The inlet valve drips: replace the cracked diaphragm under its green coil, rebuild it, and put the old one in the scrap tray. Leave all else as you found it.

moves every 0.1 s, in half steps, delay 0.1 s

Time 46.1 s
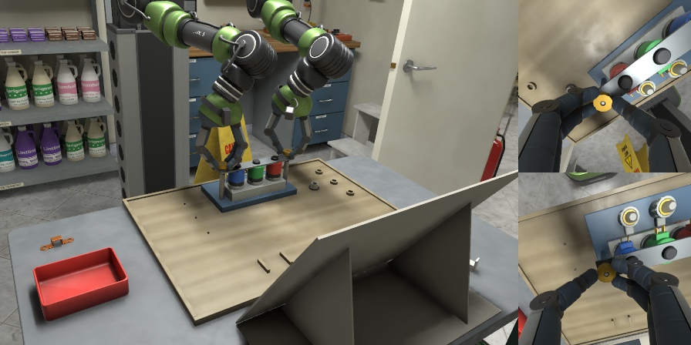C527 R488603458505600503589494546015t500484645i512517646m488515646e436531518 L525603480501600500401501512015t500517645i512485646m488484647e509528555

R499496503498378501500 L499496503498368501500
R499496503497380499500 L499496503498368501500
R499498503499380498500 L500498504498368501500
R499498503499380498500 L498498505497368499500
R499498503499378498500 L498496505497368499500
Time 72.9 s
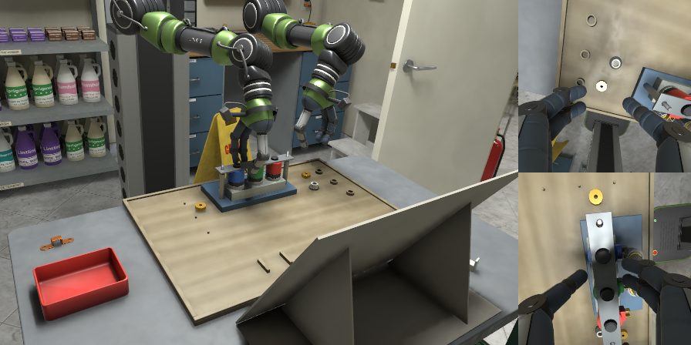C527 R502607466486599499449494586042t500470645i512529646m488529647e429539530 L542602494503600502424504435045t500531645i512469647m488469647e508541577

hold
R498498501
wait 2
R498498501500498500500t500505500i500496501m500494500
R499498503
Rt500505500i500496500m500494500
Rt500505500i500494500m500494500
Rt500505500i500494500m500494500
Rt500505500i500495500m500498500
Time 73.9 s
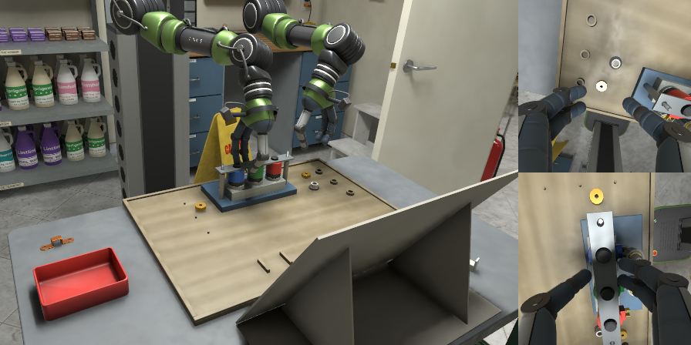C527 R502607466486599499449494586032t500475645i512525647m488523647e429539530 L542602494503600502424504435045t500531645i512469647m488469647e508541577

Rt500505500i500494500m500500499
Rt500502499i500497499m500496499
Rt500507498i500494498m500491498
Rt500508496i500492497m500490497
hold
Rt500509497
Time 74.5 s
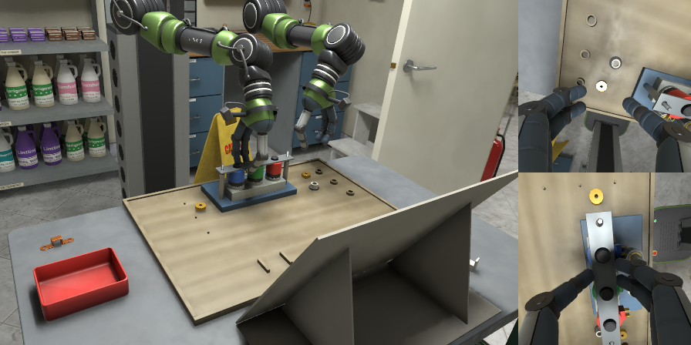C527 R502607466486599499449494586024t500479645i512520647m488520647e429539530 L542602494503600502424504435045t500531645i512469647m488469647e508541577

hold
Rm500492498
R498498501499500498500t500511496i500491497m500490497
Rt500516494i500488496m500487496
R498496501502500495500i500487496m500486495
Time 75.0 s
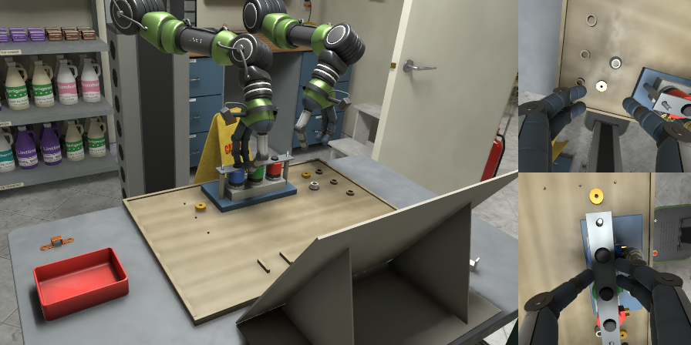C527 R502607466487599499448494586023t500480645i512520646m488520647e429539530 L542602494503600502424504435045t500531645i512469647m488469647e508541577

R496494502504500494500
R496490500504500494500
R496486500
R498484501
R498484501
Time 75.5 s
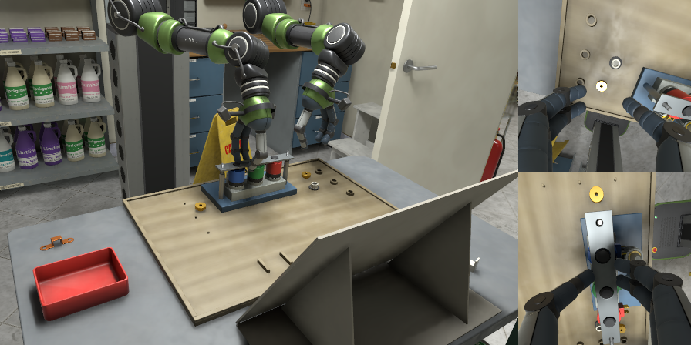C527 R502606466490600501448494585023t500480645i512520646m488520647e427540530 L542602494503600502424504435045t500531645i512469647m488469647e508541577

R498486501
Rt500518493i500485495m500484494
Rt500520492i500484494m500482494
Rt500522490i500482493m500480492
Rm500481493
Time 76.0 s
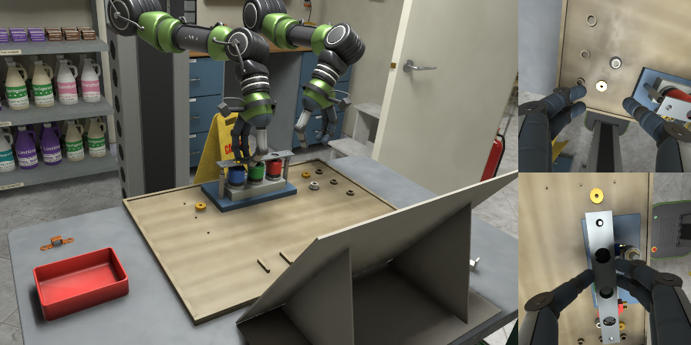C527 R502604466490600501448494585022t500480645i512520646m488519647e427540530 L542602494503600502424504435045t500531645i512469647m488469647e508541577

Rt500522491
R499494503
R499486503
R496476502 L498496501500502500500
R496466500500502500500 L496490500500508500500
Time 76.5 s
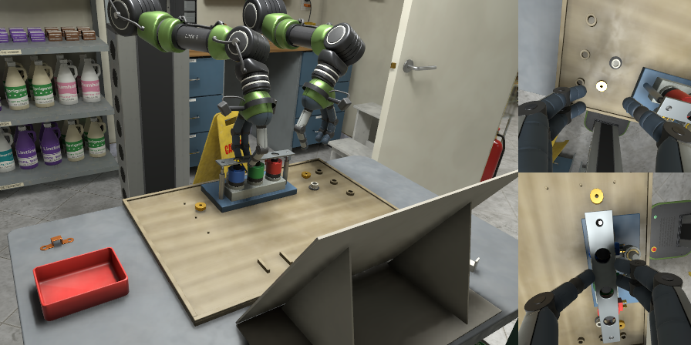C527 R502603466490600501448494585022t500481644i512520646m488519647e427540530 L542602494503600502424504435045t500531645i512469647m488469647e508541577

R489458497500504500500 L489482497500516500500
R467448483500510500500 L476476488498528501500
R438448467502514499500 L462476479498536501500
R412462451501516497500 L451482469500540500500
R397484438500516500500 L444488466500542500500
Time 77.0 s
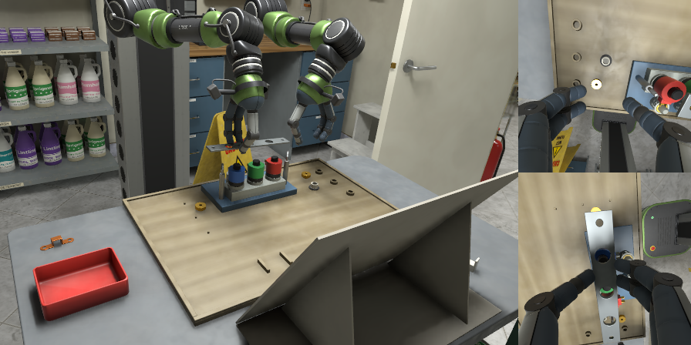C527 R495593462491600501454494589022t500481644i512520646m488519647e425541530 L538598491503600501414503449045t500531645i512469647m488469647e508540575

R388504434500516500500 L440494461500542500500
R388512434500516500500 L438496462500542500500
R387516437500516500500 L438498462500542500500
R388516436500516500500 L438498462500542500500
R389518438500514500500 L437498460499542498500
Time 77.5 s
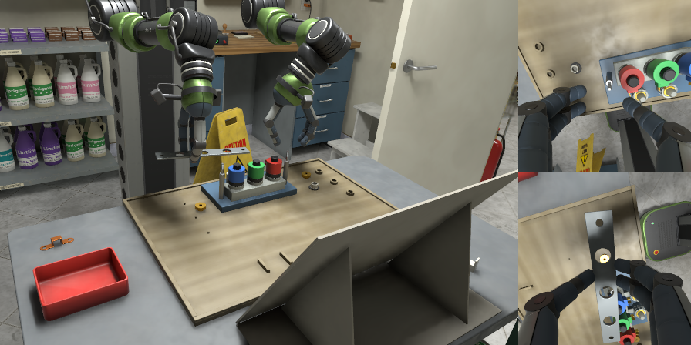C527 R471594447491600503465494594022t500481644i512520646m488519647e415544528 L525598482504600501402504480045t500531645i512469647m488469647e506536566

R396518441500514500500 L438498462499542498500
R412514451498512501500 L441500463500542500500
R434508464498508501500 L443502464500542500500
R463504481 L451508469500542500500
L458514474499540498500
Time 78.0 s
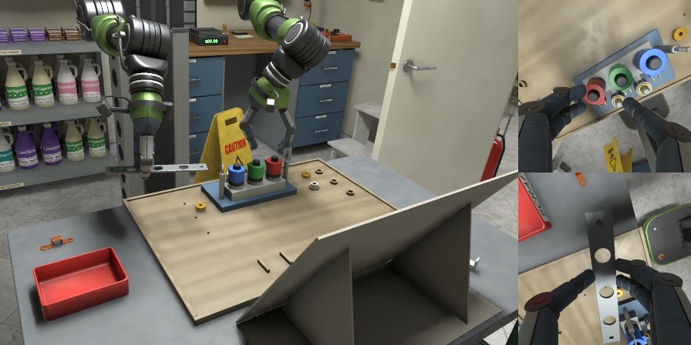C527 R453598436492600504473494596022t500481644i512520646m488519647e408545526 L513598474504600499400505509045t500531645i512469647m488469647e503530555

L471518483500532500500
L483518493500522500500
L493510499500512500500
R499496503
R499496503
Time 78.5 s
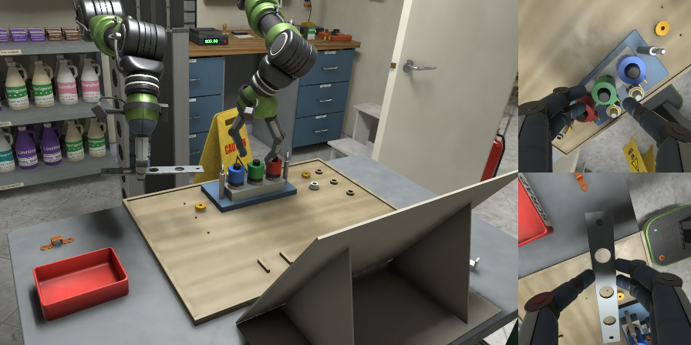C527 R451598435491600503474494596022t500481644i512520646m488519647e408545526 L507602469505600498405505531045t500531645i512469647m488469647e501523547

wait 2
Rt500521491m500480492
L500498504
R502496504 L501498506
R503496505
L501498506
hold
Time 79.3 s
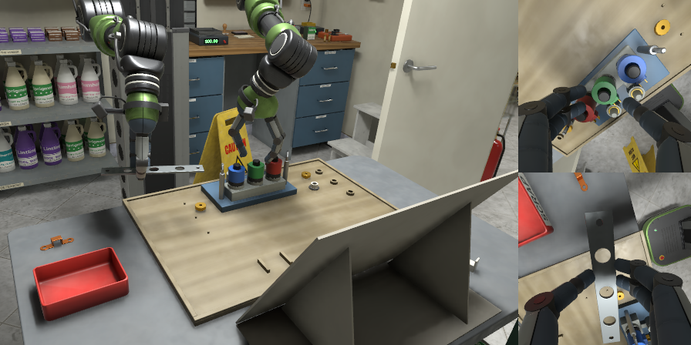C527 R451598435491600503474494596022t500480644i512520646m488519647e408545526 L507602470505600498405505531045t500531645i512469647m488469647e501523547

hold
hold
L499512503i500501500m500501500
L499528503
L499536503
L499532503
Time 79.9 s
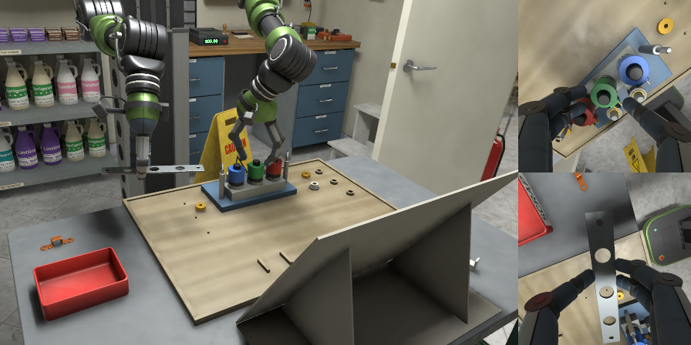C527 R451598435491600503474494596022t500480644i512520646m488519647e408545526 L507604470505600498405505531044t500531645i512470647m488470647e501522546

L499520503
hold
hold
hold
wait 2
Lt500496500i500504500m500505500
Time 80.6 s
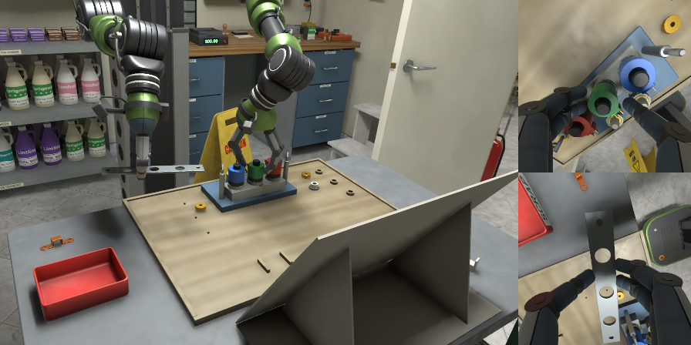C527 R451598435491600503474494596022t500480644i512520646m488519647e408545526 L507609469505600498405505531044t500531645i512470647m488470647e502518543

Lt500495500i500505500
L500496504t500495500i500505500m500505500
Lt500495500i500505500m500505500
Lt500495500i500505500m500505500
Lt500495500i500505500m500505500
Lt500499500i500501500m500501500
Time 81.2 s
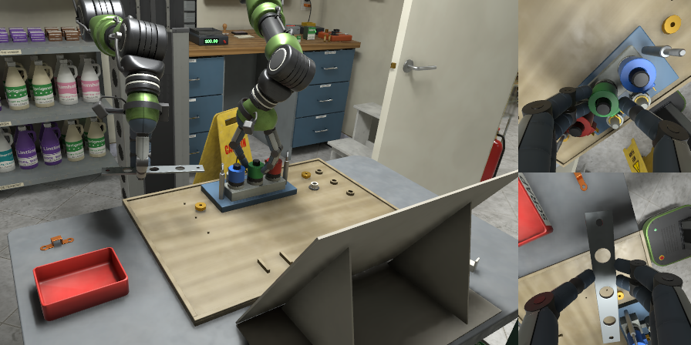C527 R451598435491600503474494596022t500480644i512520646m488519647e408545526 L507609469505600498405505531031t500525646i512477647m488476647e502518543

Lt500495498i500504499m500505498
Lt500490496i500507497m500508497
Lt500486495i500510497m500511496
L500494504
L500474504
L500452504
L500434504500498500500
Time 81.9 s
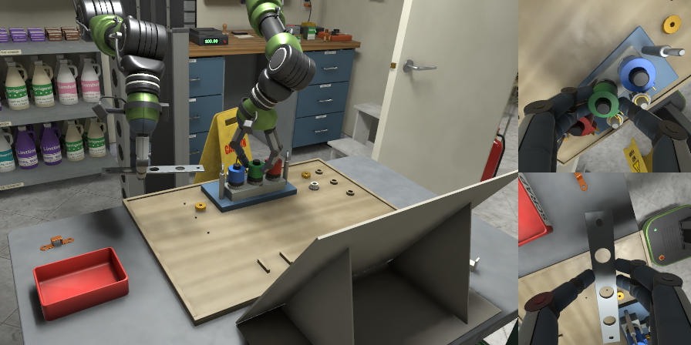C527 R451598435491600503474494596022t500480644i512520646m488519647e408545526 L507608469505600498405505531028t500523645i512478646m488478646e502519543

L501424506500492500500
L505420511500478500500
L512426523500466500500
L531466547500458500500
L549514574500454500500
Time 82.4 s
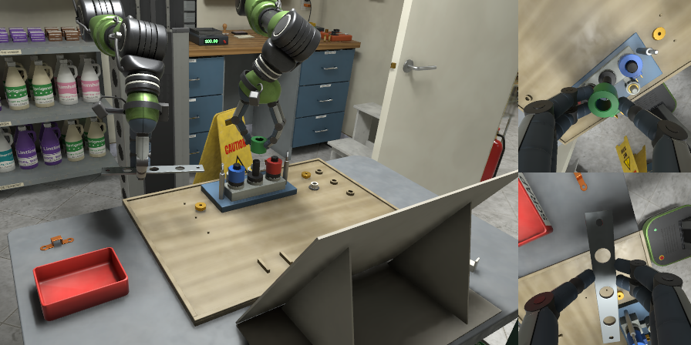C527 R451598435491600503474494596022t500480644i512520646m488519647e408545526 L508594470505600498403505524028t500523645i512478646m488478646e501527552

L564550591501452502500
L567562596501452502500
L567564596500452500500
L565566592499454498500
L558570583499454498500
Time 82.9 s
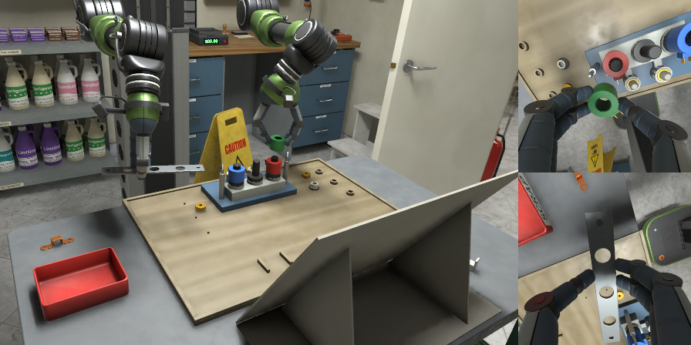C527 R451598435491600503474494596022t500480644i512520646m488519647e408545526 L521601489504600501401504485028t500523645i512478646m488478646e502540571

L547576570500454500500
L533580551500458500500
L521578532501464497500
L510560515501476497500
L502542508499486498500
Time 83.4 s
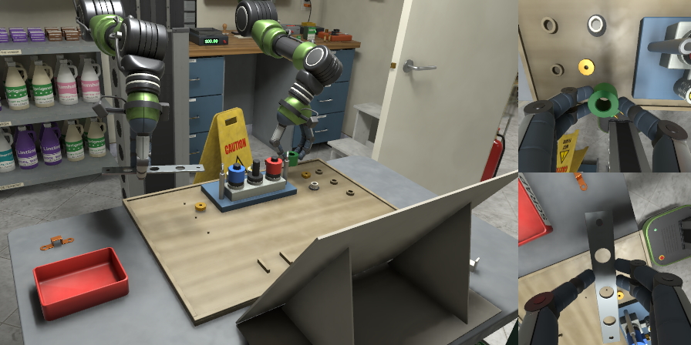C527 R451598435491600503474494596022t500480644i512520646m488519647e408545526 L531618502504600502412505453028t500523645i512478646m488478646e502545583

L499520503
hold
L499500503
hold
hold
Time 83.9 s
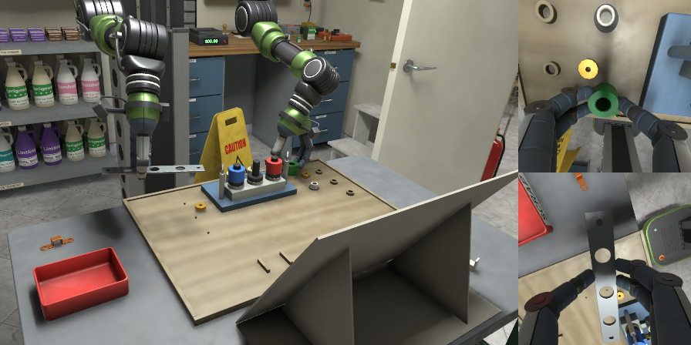C527 R451598435491600503474494596022t500480644i512520646m488519647e408545526 L531623503504600502415505448028t500523645i512478646m488478646e502545584

Rt500520492m500479491
hold
L498498501
L497498499
hold
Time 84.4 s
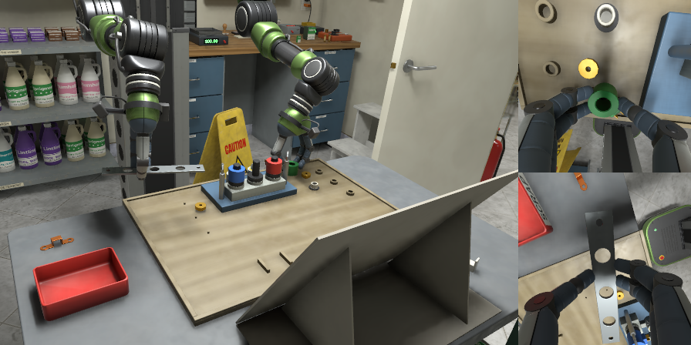C527 R451598435491600503474494596022t500480644i512519646m488519647e408545526 L531624503505600502415505448028t500523645i512478646m488478646e502545584

hold
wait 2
Lt500491498i500508498m500508498
Lt500497499i500503499m500503499
L499494503t500501500i500499500m500499500
L498476501500494500500
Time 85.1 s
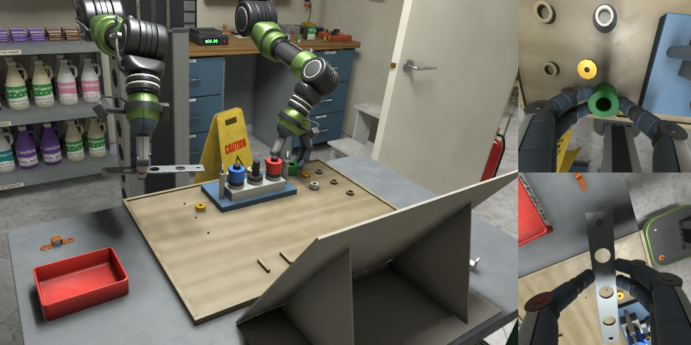C527 R451598435491600503474494596022t500480644i512519646m488519647e408545526 L531624503505600502415505448029t500524645i512478646m488477646e502545584

L498454501500486500500i500499500
L495434494500474500500
L489422488500462500500
L481422476500456500500
L474430466498454501500
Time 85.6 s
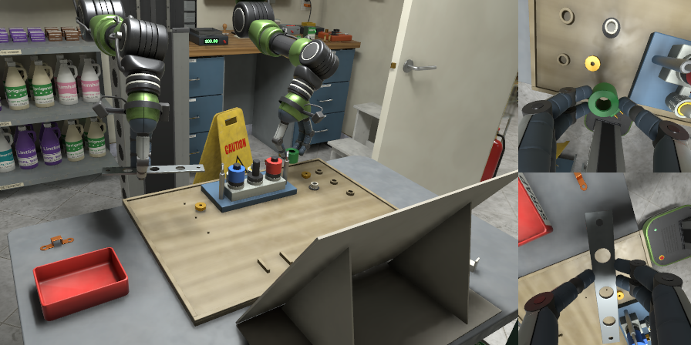C527 R451598435491600503474494596022t500480644i512519646m488519647e408545526 L530612501504600503425505434031t500525645i512476646m488476647e500546586

L464440451498454501500
L456452441500454500500
L448464430500454500500
L445472423500454500500
L441480420500454500500t500499499
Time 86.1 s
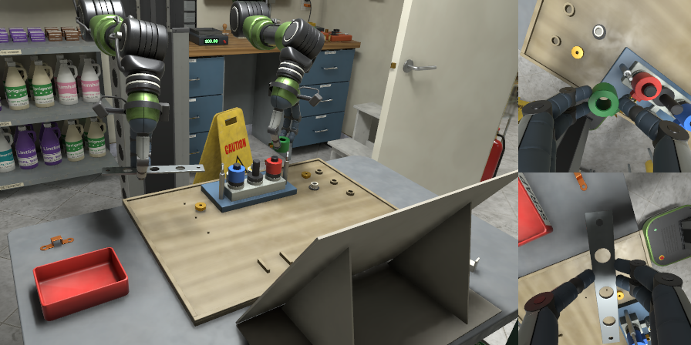C527 R451598435491600503474494596022t500480644i512519646m488519647e408545526 L521601489502600505453505412031t500525645i512476646m488476647e497546584

L440482418498454501500
L443492424498454501500
L449498432498456501500
L462508452499464498500t500498500
L476514472499474498500
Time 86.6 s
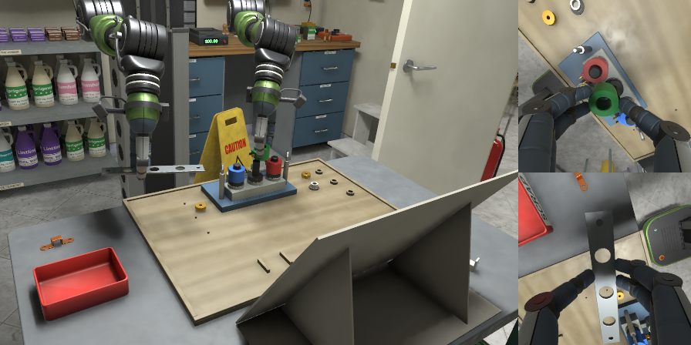C527 R451598435491600503474494596022t500480644i512519646m488519647e408545526 L509599471500600506486505401031t500525644i512476646m488476647e494541572

L489512488499484498500
Li500501500
L499500503498498501500m500501499
L500498504t500499500
hold
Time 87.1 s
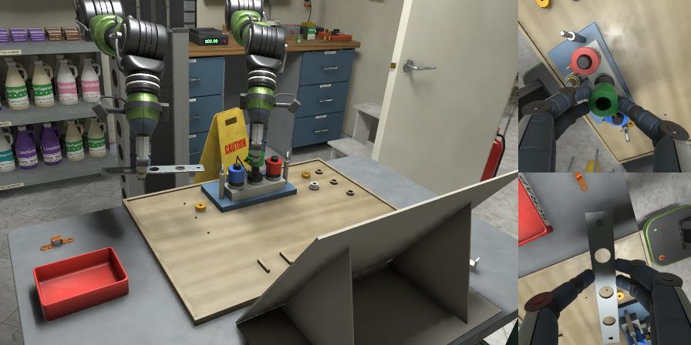C527 R451598435491600503474494596022t500480644i512519646m488519647e408545526 L507601468501600505496505400031t500524645i512476647m488476647e493540568

Lm500502500
hold
hold
Li500502499
L499508503t500498500
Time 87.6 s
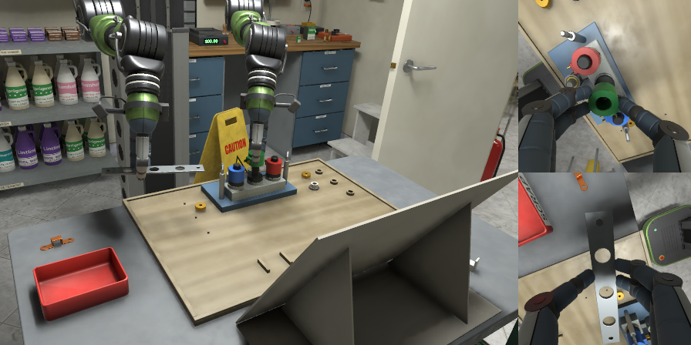C527 R451598435491600503474494596022t500480644i512519646m488519647e408545526 L507601468500600505495505400031t500525645i512476647m488476646e493540569

L501526502t500495499i500504499m500504499
L501538502t500494498i500505499m500505499
L501532502t500494498
L499520503m500505499
Lt500495499i500507498m500506498
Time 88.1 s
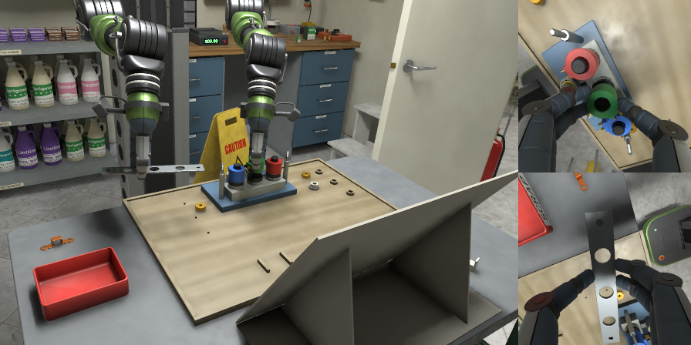C527 R451598435491600503474494596022t500480644i512519646m488519647e408545526 L508606468500600505496505400028t500522644i512477646m488477646e493540568

Lt500494499i500508498m500507498
Lt500493499i500509498m500508498
hold
R500498500
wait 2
L496498502
L496478502
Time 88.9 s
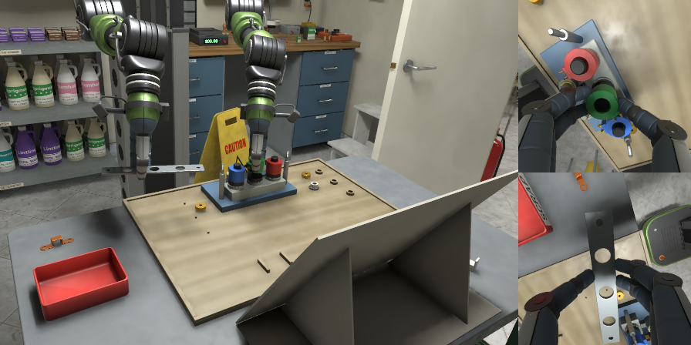C527 R451598435491600503474494596022t500480644i512519646m488519647e408545525 L508607468500600505496505400028t500522644i512477646m488477646e493540568

L498456501
L498434501
L501418506
L503402510
L517410525t500492497i500507498m500506498
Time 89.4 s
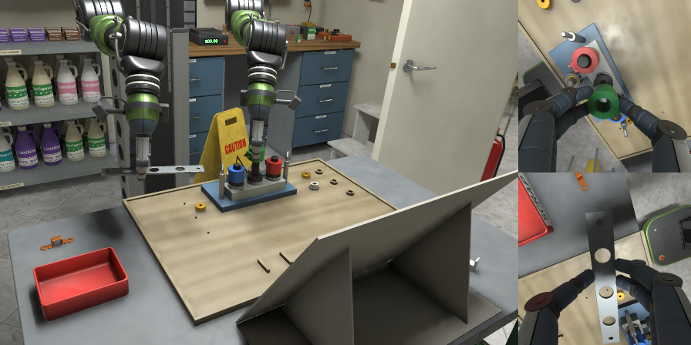C527 R451598435491600503474494596022t500480644i512519646m488519646e408545526 L507597468500600505495505400028t500523645i512478646m488478646e493540569

L543446552502500499500
L564492582
L576524596
L578538599
L578542599
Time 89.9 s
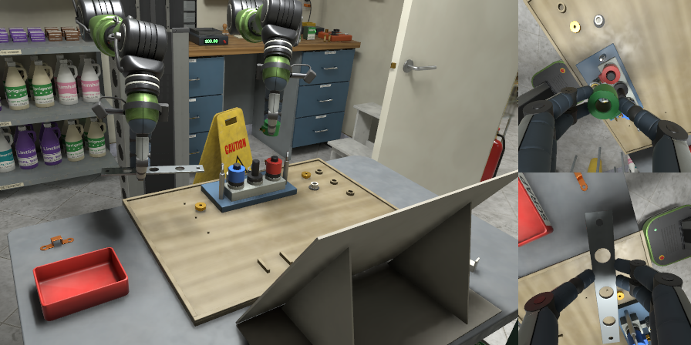C527 R451598435491600503474494596022t500480644i512519646m488519646e408545526 L517588480501600505495505400028t500523645i512478646m488478646e495544578

L578544599
L577548598
L572558591
L563576580
L550588562
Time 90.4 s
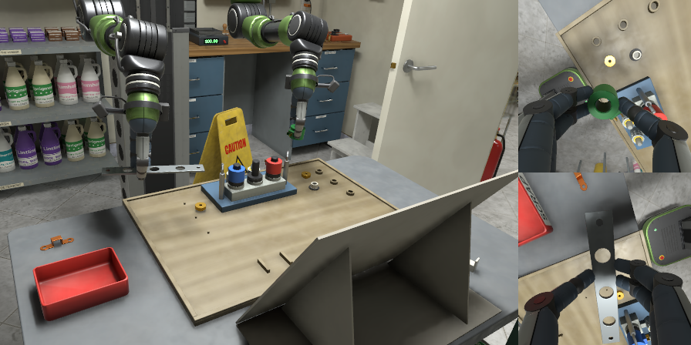C527 R451598435491600503474494596022t500480644i512519646m488519647e408545525 L534599501500600505495505400028t500523645i512478646m488478646e495549593

L530590541
L514578522
L505556509
L502532504
L499514503
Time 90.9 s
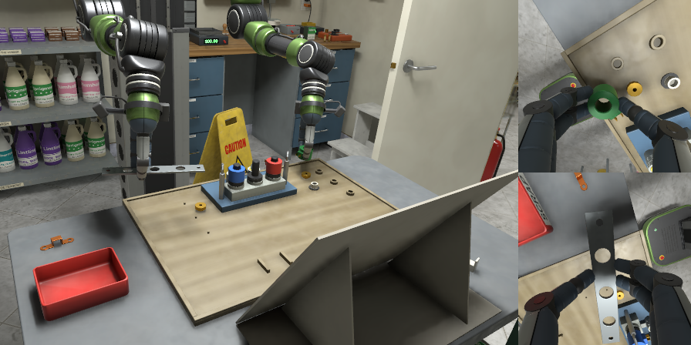C527 R451598435491600503474494596022t500480644i512519646m488519647e408545525 L541617510500600506495506400028t500523645i512478646m488478646e495549597

hold
hold
hold
hold
L495498498498508501500
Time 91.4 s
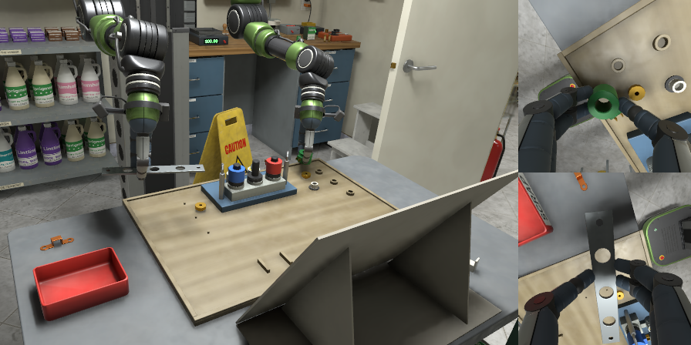C527 R451598435491600503474494596022t500480644i512519646m488519646e408545525 L541619510501600506495506400028t500523645i512478646m488478646e495549597

L491498496497518499500
L487498493496530497500
L485500492496538497500
L482500491496544497500
L481500489496546497500
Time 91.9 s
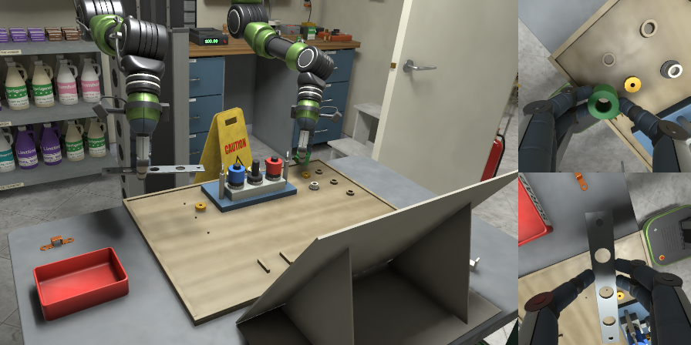C527 R451598435491600503474494596022t500480644i512519646m488519646e408545525 L539619508503600503477504403028t500523645i512478646m488478646e495549596

L481500489496546497500
L481500489496544497500
L481500489496544497500
L481500489498544496500
L481500489497546495500
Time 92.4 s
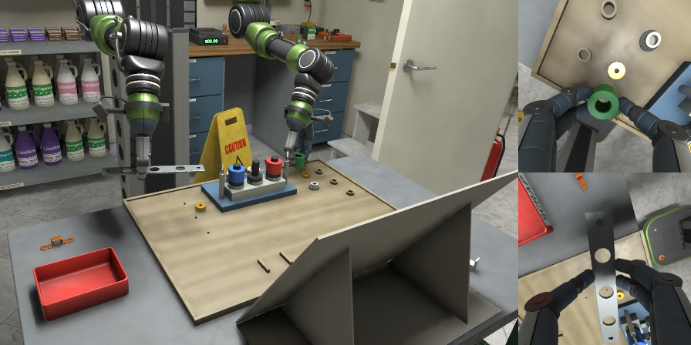C527 R451598435491600503474494596022t500480644i512519646m488519646e408545525 L535620505506600499445503417028t500523645i512478646m488478646e497549594

L479502490497544495500
L482506491498540496500
L486512494498532496500
L492520497499520498500
L496522500
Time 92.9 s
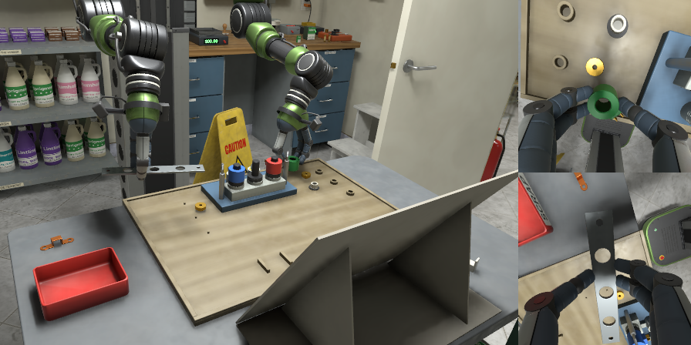C527 R451598435491600503474494596022t500480644i512519646m488519646e408545525 L531621503508600496424504435028t500523645i512478646m488478646e498548591

L498516501
L498506501500500500500
hold
hold
Lt500494498i500505499m500505499
Lt500498500i500502500m500502500
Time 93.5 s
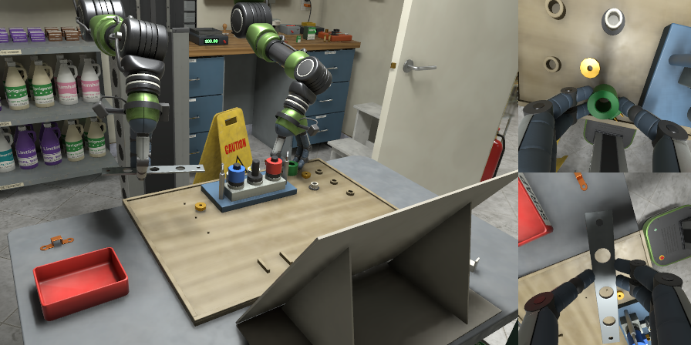C527 R451598435491600503474494596022t500480644i512519646m488519647e408545526 L531624503509600496421504439028t500523645i512478646m488478646e498547589

Lt500501500i500499500m500499500
Lt500502500i500498500m500498500
Lt500503500i500497500m500497500
Lt500504500i500496500m500496500
Lt500503500i500496500
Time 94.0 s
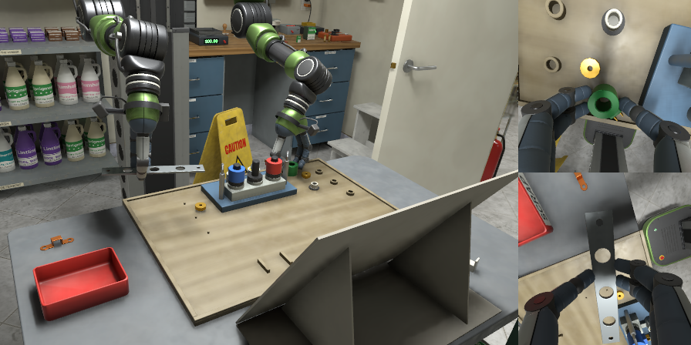C527 R451598435491600503474494596022t500480644i512519646m488519646e408545526 L531624503509600496421504438033t500526645i512475647m488476646e498547589

Lt500503500m500497500
Li500498500m500498500
hold
L499496503m500499500
L499476503500494500500
L499454503500488500500
L497428499501478502500
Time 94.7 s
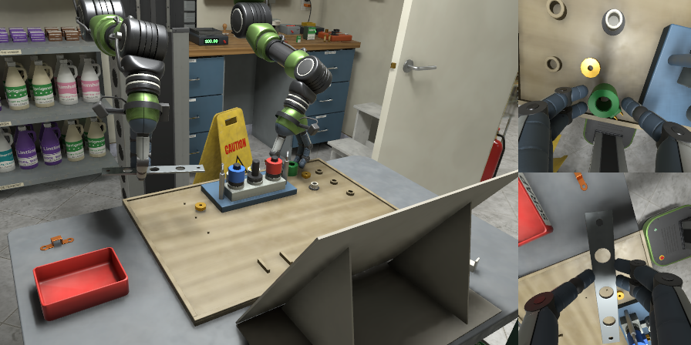C527 R451598435491600503474494596022t500480644i512519646m488519646e408545525 L531624503509600496421504438041t500530645i512471647m488471646e498547590

L495414496502468504500
L489410488501462506500
L482418478501458506500
L473434464503458505500
L466448452502458504500
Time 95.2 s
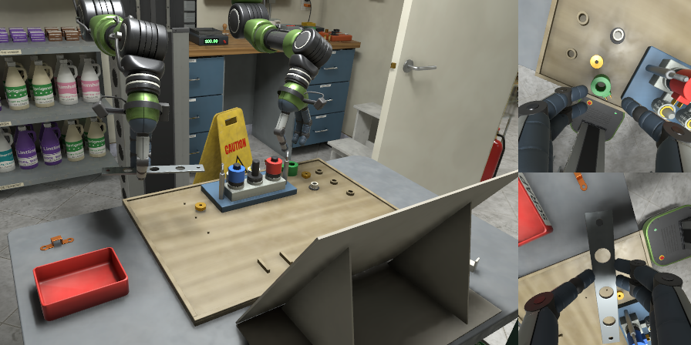C527 R451598435491600503474494596022t500480644i512519646m488519646e408545525 L530608501507600498436503423041t500530645i512471647m488471646e496548592

L458464440502458504500
L451480431502458504500
L442494422502458504500
L438502415502458504500
L437508413504460503500
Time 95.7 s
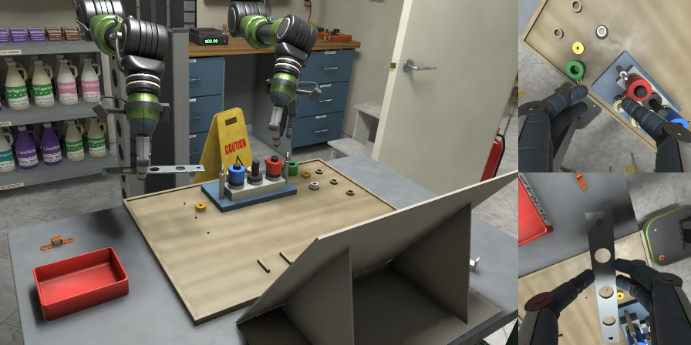C527 R451598435491600503474494596022t500480644i512519646m488519646e408545525 L520599487503600502467503406041t500530645i512471647m488471646e495546584

L439508417503462501500
L449508432501468502500
L461504450500476500500
L478502475
L491498491
